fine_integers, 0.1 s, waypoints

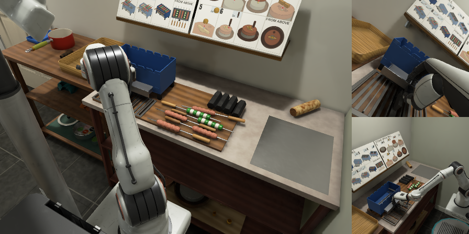R 596 467 947, 28 0 -96, 96 -1 28, 27, tips 22 42 176, 33 90 178, 9 90 178, -15 61 80, -31 59 72. Base. Camera -224 -236 1678, 67 33 -66, 47 -88 3
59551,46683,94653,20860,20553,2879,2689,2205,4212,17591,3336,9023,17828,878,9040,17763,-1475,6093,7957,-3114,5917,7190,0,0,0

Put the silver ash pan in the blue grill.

59435,46792,94626,20822,20511,2939,1377,2205,4312,17591,3336,8923,17828,878,8939,17763,-1468,6063,7961,-3017,5866,7228,25,-14,-1
